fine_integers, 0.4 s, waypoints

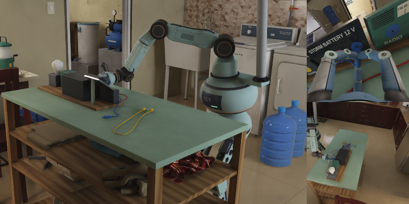R 568 -436 55, 100 6 -8, -3 -57 -82, 2, tips 0 -8 133, 7 4 133, -8 5 133. Base. Camera 1652 1353 565, -63 -73 -28, -76 65 3
56770,-43644,5499,-17195,8447,-15430,150,0,-797,13302,719,440,13345,-820,547,13321,0,0,0

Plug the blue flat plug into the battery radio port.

57147,-43595,5330,-17178,8436,-15455,0,0,202,12604,-582,-358,12246,477,-251,12224,3,-4,0
